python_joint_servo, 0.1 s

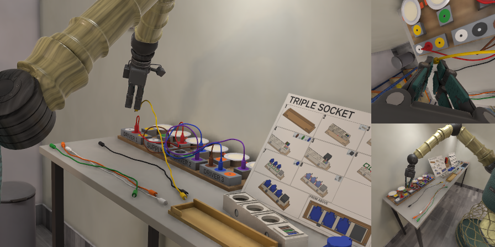R joints 130 19 31 88 -35 -36 100, 900 -94 1001, 28 27 -92, -89 -28 -35, 12. Torso joints 603. Camera -924 -935 1422, 91 33 -24, 35 -94 4
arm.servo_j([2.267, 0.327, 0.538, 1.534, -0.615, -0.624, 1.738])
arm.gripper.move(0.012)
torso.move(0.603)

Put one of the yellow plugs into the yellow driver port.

arm.servo_j([2.273, 0.282, 0.510, 1.507, -0.678, -0.684, 1.677])
arm.gripper.move(0.006)
